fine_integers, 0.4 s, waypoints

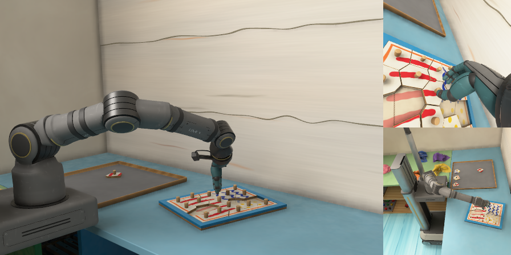R 543 -194 816, -2 0 -100, 72 69 -2, 26, tips 13 20 104, 18 59 105, 4 59 105. Base. Camera -435 -1113 1228, 68 71 -16, 72 -69 -3
54307,-19410,81586,-12227,-28721,165,2634,1271,2009,10436,1799,5894,10522,385,5913,10523,0,0,0

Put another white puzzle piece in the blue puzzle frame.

53499,-4447,82272,-11358,-29141,119,2621,1290,2082,10432,1802,5885,10524,390,5986,10531,19,22,0
